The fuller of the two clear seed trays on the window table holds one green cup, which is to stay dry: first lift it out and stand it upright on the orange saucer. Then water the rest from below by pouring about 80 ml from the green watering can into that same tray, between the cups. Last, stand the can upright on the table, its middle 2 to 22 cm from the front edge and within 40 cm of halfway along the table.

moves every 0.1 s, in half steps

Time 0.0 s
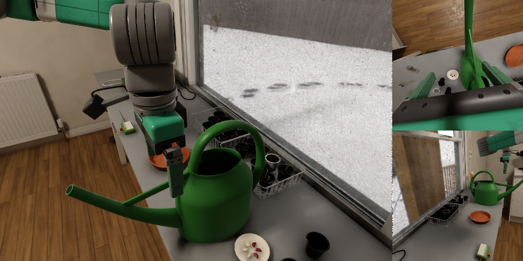C533 R484575332500600500456500590110e468523416

hold
R503494510
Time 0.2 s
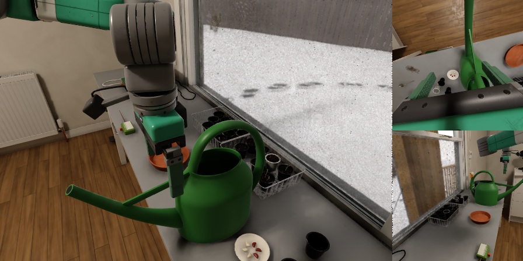C533 R484575332500600500456500590110e468523416

R506484525
R511468547
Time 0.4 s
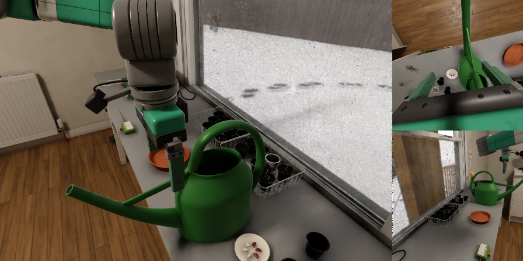C533 R485573335500600500456500590110e468523418

R514454567
R519446583
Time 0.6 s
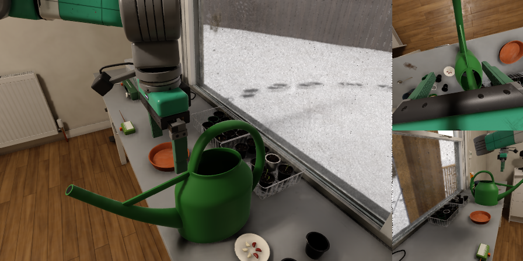C533 R487568341500600500456500590110e468521424

R520444594500500500493e490466584
R524450603e485458590
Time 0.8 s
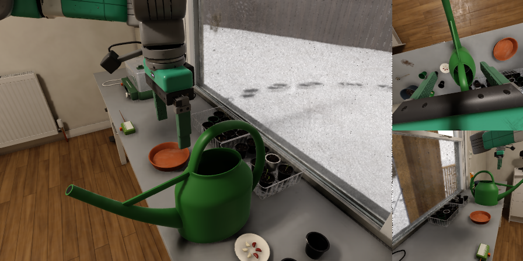C533 R488562351501600499456501590103e467519431

R525458611502500501490e477458597
R525474614e470464596
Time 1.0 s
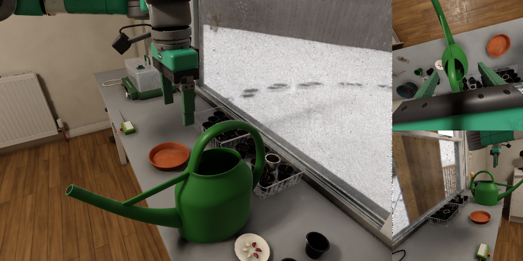C533 R490559359501600500456501590093e465515441

R524486615502500501490
R526496619
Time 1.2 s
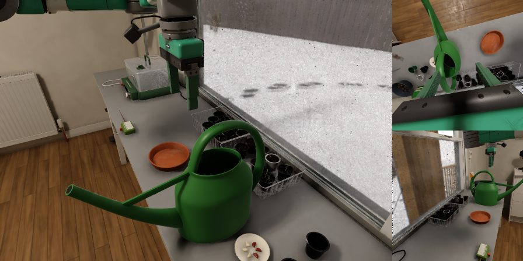C533 R493558373500600500456500590083e462512450

R524500618500500500490
R525504617e452502577
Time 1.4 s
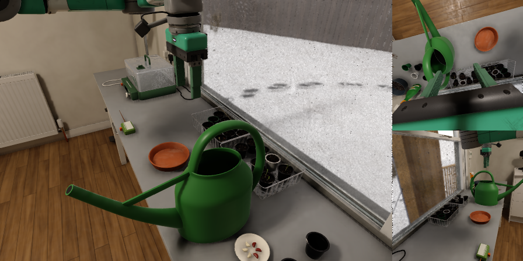C533 R496558384501600499456501590073e457513458

R525506617500500500493e449498575
R527512618502500501500
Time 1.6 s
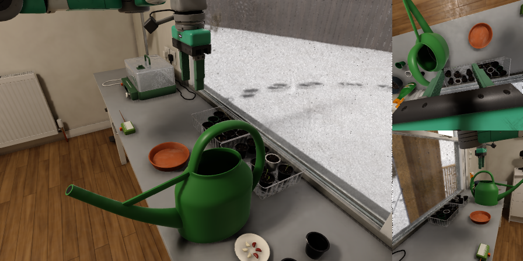C533 R498558396500600499456501590066e452513466

R525518617502500501494
R525528614
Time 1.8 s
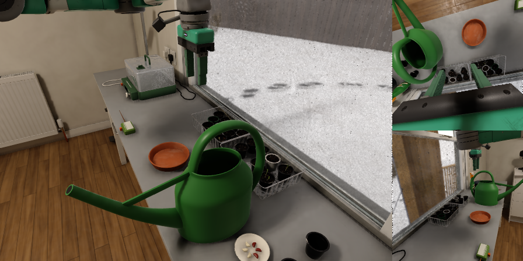C533 R500560407500600500456500590060e447514472

R525538611501500498497
R524550605e452520541
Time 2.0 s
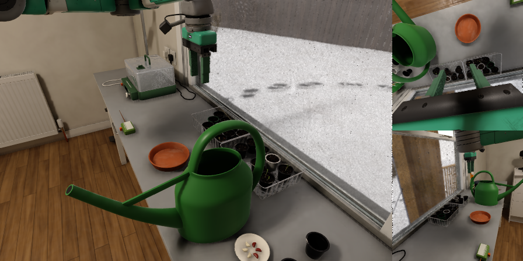C533 R503564418500600500456500590057e442516477

R521560600e458520534
R520568594
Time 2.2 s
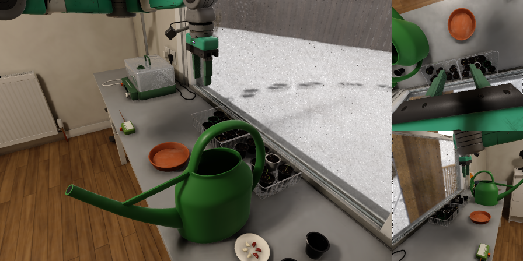C533 R505570427500600500456500590057e438518480

R519576589
R519582586
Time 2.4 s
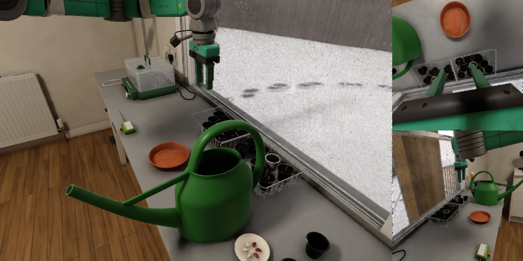C533 R507578436500600500456500590057e434521482

R519586583e474534510
R518588580e478534506
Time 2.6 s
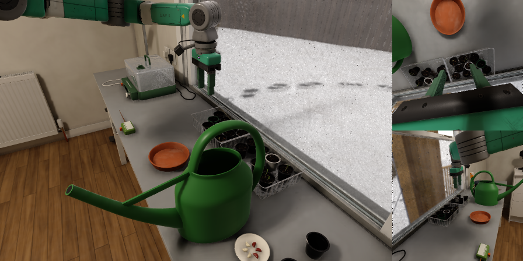C533 R508586444500600500456500590057e432525483

R518586580e483530502
R517586579e488532499
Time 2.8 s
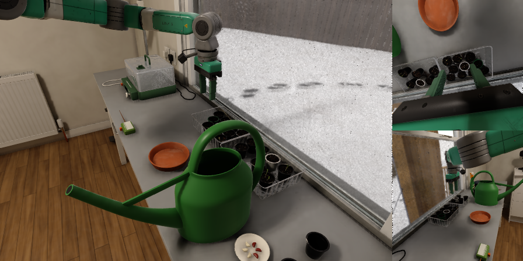C533 R510595452500600500456500590057e430528483

R518586580e492534494
R519586579e499532489
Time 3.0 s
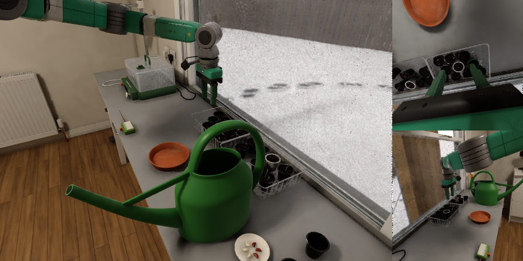C533 R511603460500600500456500590057e429531483

R518586578e507530485
R517578572
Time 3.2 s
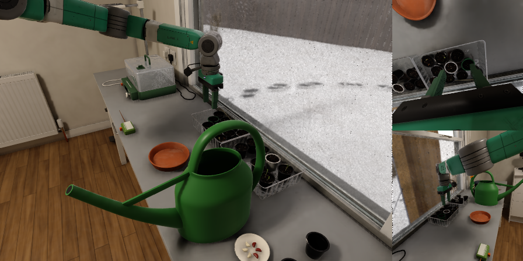C533 R513612467500600500456500590057e429534482

R515568562
R511552547
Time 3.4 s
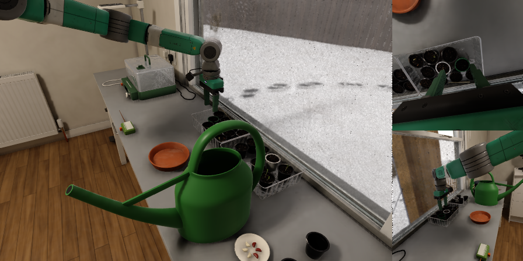C533 R514618473500600500456500590057e430537480

R508536532
R506518518
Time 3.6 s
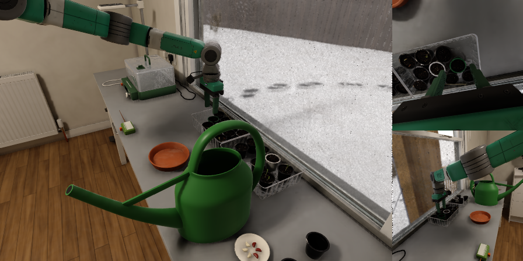C533 R515621476500600500456500590057e431539478

hold
hold
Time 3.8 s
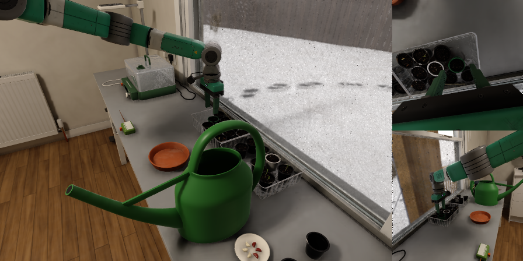C533 R515622477500600500456500590057e432539478

R501500498
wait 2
R500504500
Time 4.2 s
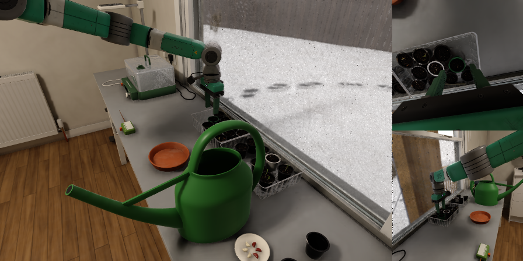C533 R515622476500600500456500590057e432539478

R506518499
R508532499
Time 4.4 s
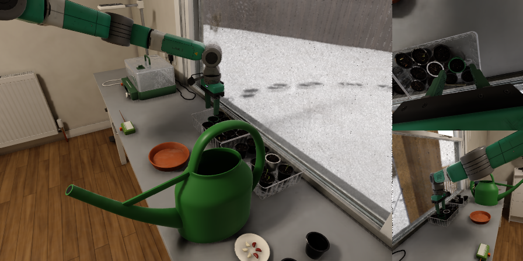C533 R516624476500600500456500590057e432540477

R510542497
R506542499
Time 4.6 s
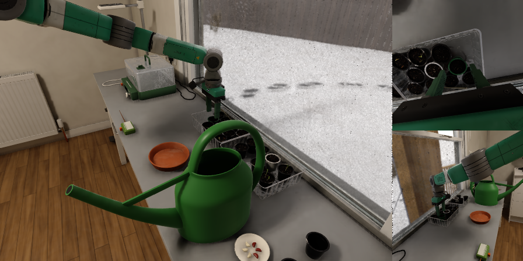C533 R517628476500600500456500590057e434541475

R503540500
R502538501
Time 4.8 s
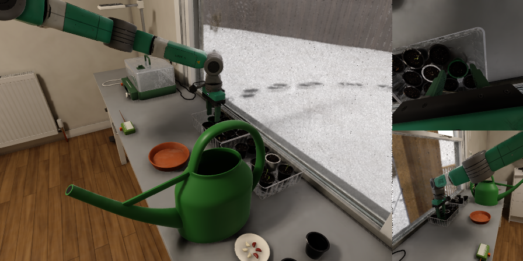C533 R517632476500600500456500590057e435543473

R502534501
R500528500
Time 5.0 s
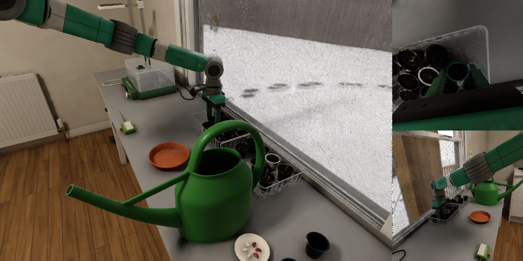C533 R517635476500600500456500590057e436545471

R500516500
hold
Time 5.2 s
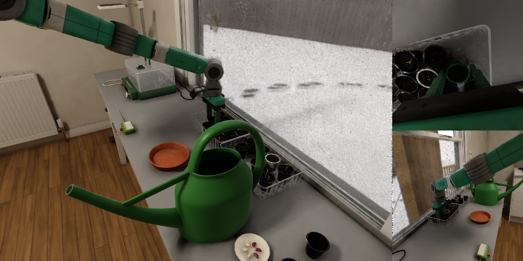C533 R517636476500600500456500590057e436546470

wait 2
R498500499500500500497
R500500500500500500496
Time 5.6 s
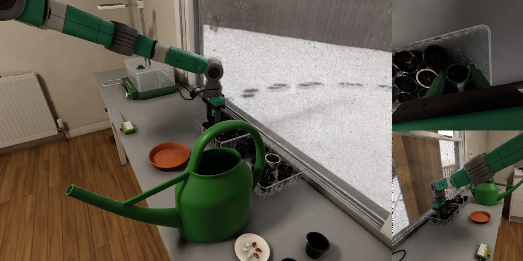C533 R517636476500600500456500590057e436546470

hold
R500500500500500500497
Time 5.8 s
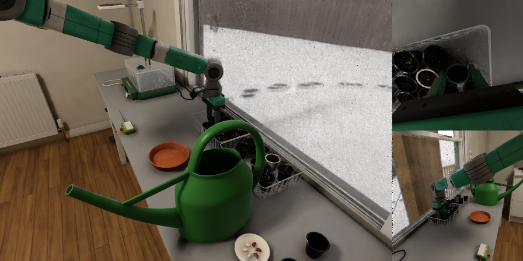C533 R517636476500600500456500590053e436546470

Re503494502
R500500500500500500497
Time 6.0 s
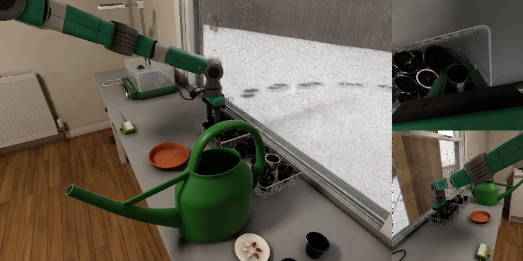C533 R517636476500600500456500590051e436546470

R500500500
hold
hold
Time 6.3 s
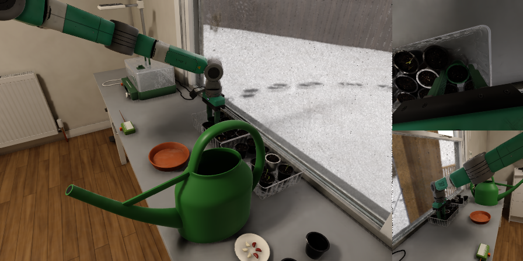C533 R517636476501600500456500590050e436545470

hold
R500480500
R500458500
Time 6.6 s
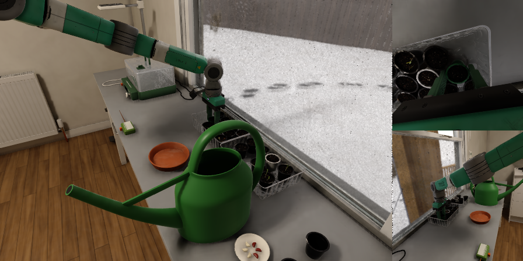C533 R517636476500600500456500590050e436545470

R500430503
R500416500
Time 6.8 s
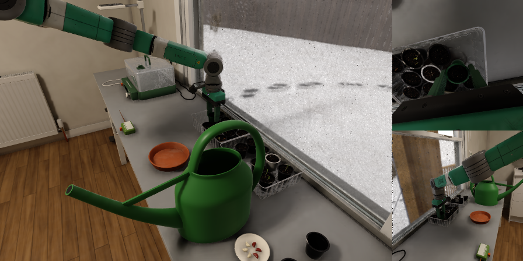C533 R517630476501600500456500590050e435542473

R497404495e485454539
R488406486e482454539
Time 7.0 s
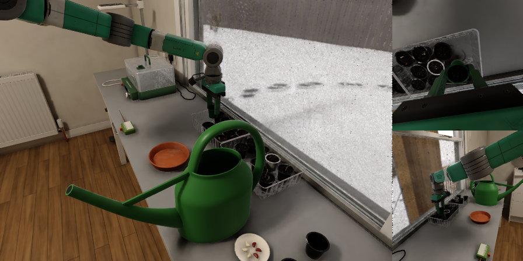C533 R517620476501600500456500590050e433538477

R470420464499500502500
R449440439
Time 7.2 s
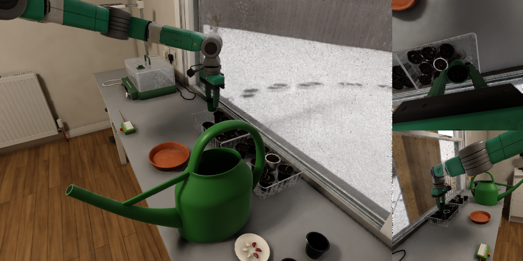C533 R514612473501600500456500590050e430535481

R433468417
R425488408e455508525
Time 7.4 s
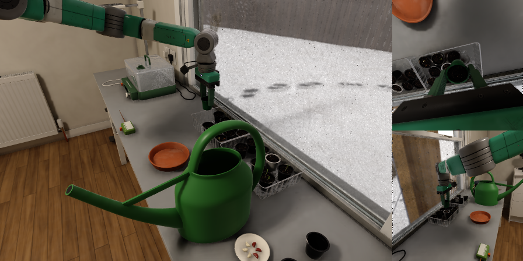C533 R508608466501600501456500590050e425534485

R421500403e461512518
R421502403e465514513
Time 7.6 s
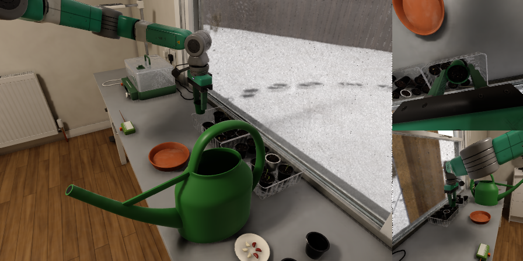C533 R501608457501600501456500590050e420535487

R420502401e471518508
R421502403e478520503
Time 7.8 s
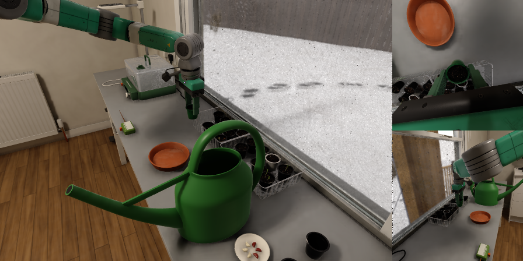C533 R493608448501600501456500590050e417537488

R424510405e484524498
R429524409e490530490
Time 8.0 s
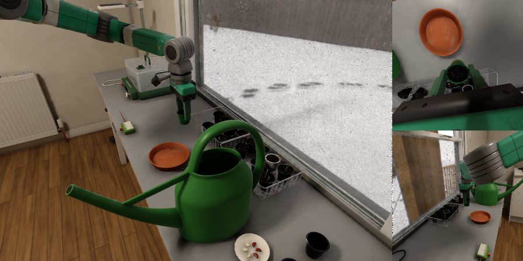C533 R486608439501600501456500590050e415539488

R438548423
R450566440
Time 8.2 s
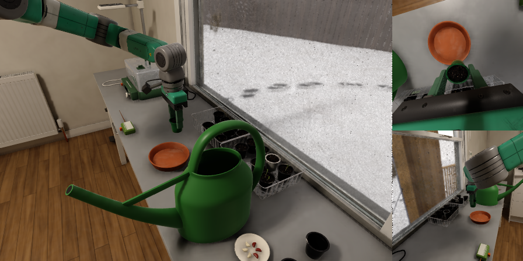C533 R480612431501600500456500590050e414542486

R463576456
R473572466
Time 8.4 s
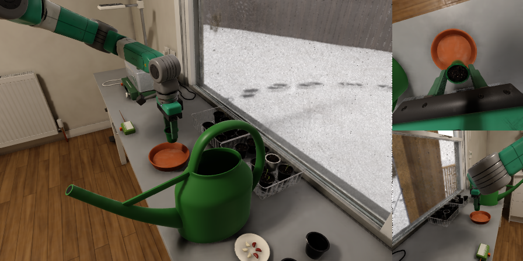C533 R476619426500600500456500590050e413547484

R483556476
R487538485e500514490
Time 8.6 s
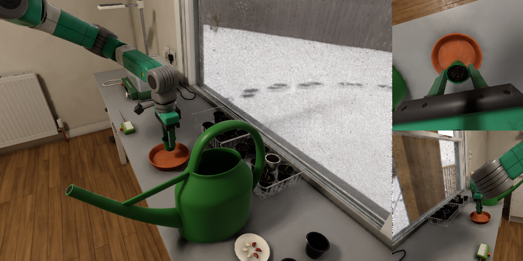C533 R474625424500600500456500590050e413550483

R495518493
R498506499
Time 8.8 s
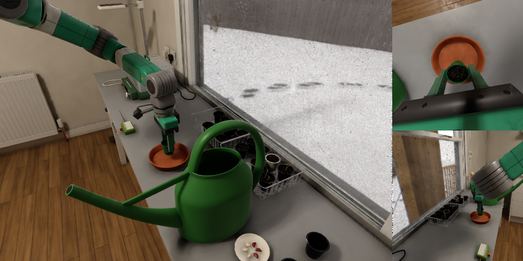C533 R474628423500600500456500590050e413551482

hold
hold
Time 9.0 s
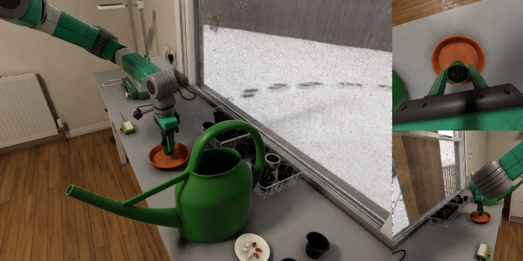C533 R474628423500600500456500590050e413551482

R500512500
R500522500
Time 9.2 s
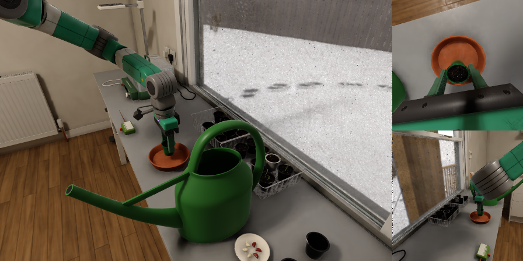C533 R474629423500600500456500590050e413551482

R498530499
R500530500
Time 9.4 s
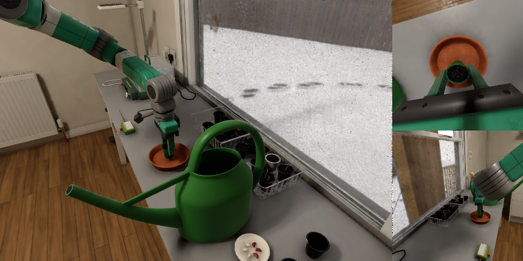C533 R473632423500600500456500590050e413552481

R500524500
R500514500
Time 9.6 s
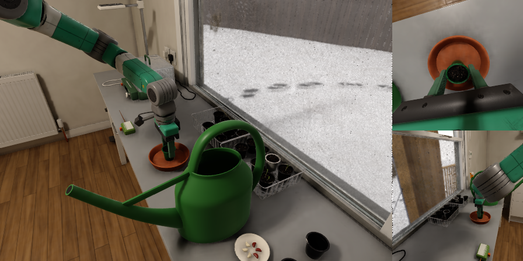C533 R474634423500600500456500590050e413554480

R500506500
R500502500500500500518
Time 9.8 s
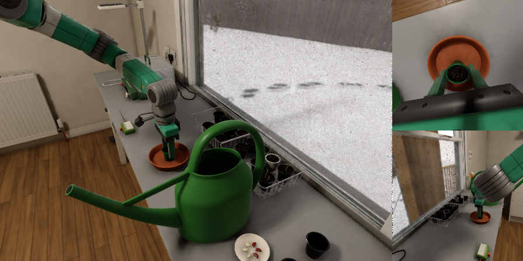C533 R473635423500600500456500590050e413554480

hold
hold
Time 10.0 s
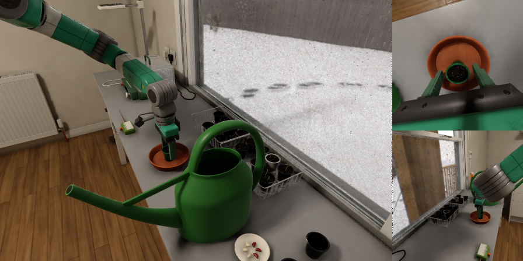C533 R474635423500600500456500590068e413554480

hold
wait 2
R500482500
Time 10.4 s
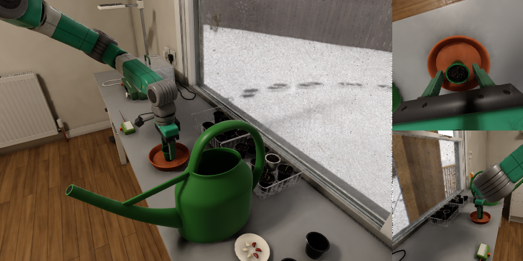C533 R473635423500600500456500590068e413554480

R500462500500500500503
R502438501
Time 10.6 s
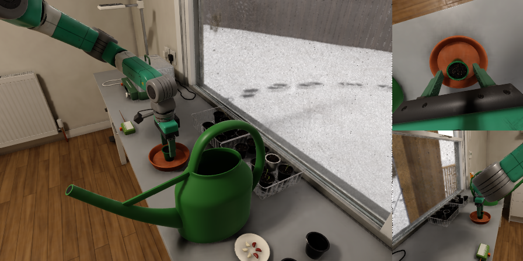C533 R473630423500600500456500590071e413553481

R503420500e511466519
R508406493e519460518
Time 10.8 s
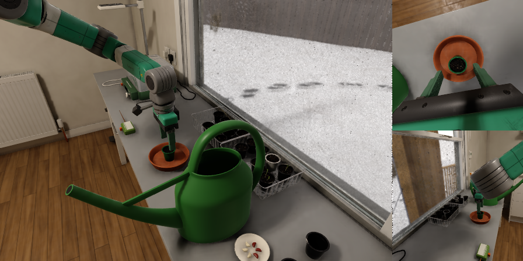C533 R474622423500600500456500590071e413550483

R515400484500500500500e528462509
R525398474501500498500e541464499
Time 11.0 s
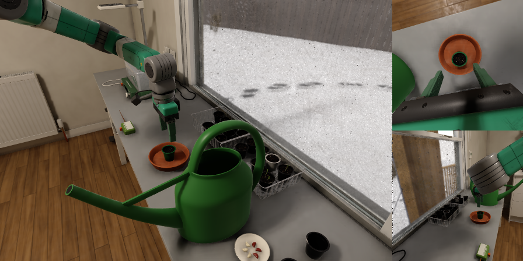C533 R475612421501600500456500590071e415546484

R533396468e553464491
R538396464501500498500e560462486
